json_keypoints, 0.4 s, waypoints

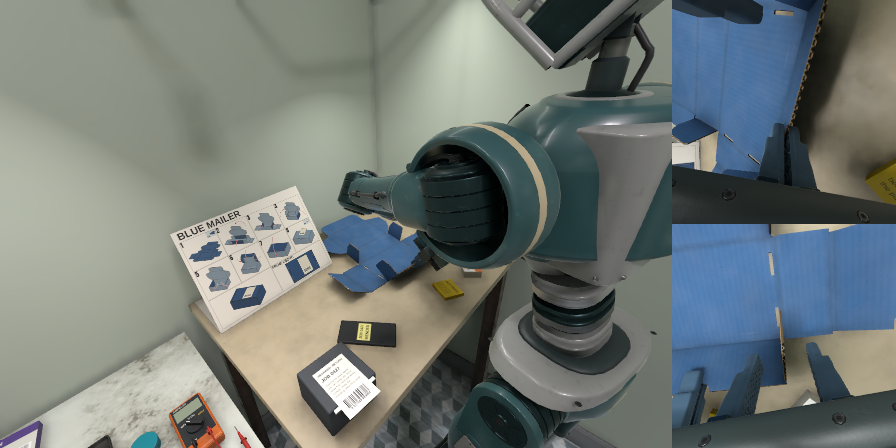R 458 -146 87, 14 1 -99, 27 -96 3, 46. L 407 -35 44, 61 10 -79, -78 -12 -62, 3. Base. Camera -188 521 615, 80 -39 -46, -48 -87 -10
{"right": {"points": [441.2, -147.5, 206.4, 448.8, -114.5, 86.6, 466.2, -177.7, 88.3]}, "left": {"points": [333.9, -46.4, 138.8, 398.0, -36.0, 37.3, 415.7, -33.2, 51.3]}, "base": [0.0, 0.0, 0.000]}

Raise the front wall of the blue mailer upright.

{"right": {"points": [492.2, -142.0, 221.3, 476.2, -99.7, 98.1, 550.3, -174.8, 108.3]}, "left": {"points": [377.8, -39.9, 163.0, 410.9, -35.0, 47.4, 429.6, -32.0, 54.6]}, "base": [0.1, 0.0, 0.000]}
